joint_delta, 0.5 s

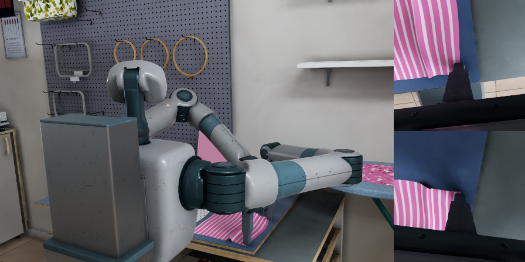R joints 86 34 -92 97 87 -84 64, 629 -160 25, 0 3 -100, -1 -100 -3, 0. L joints 112 -14 -118 104 106 -56 106, 410 -156 25, 0 3 -100, -2 -100 -3, 0. Torso joints 523. Base. Camera -723 -637 657, 85 50 -20, 50 -87 -4

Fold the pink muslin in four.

R497521502505500501485500 L493481508471510488493500 B500500500
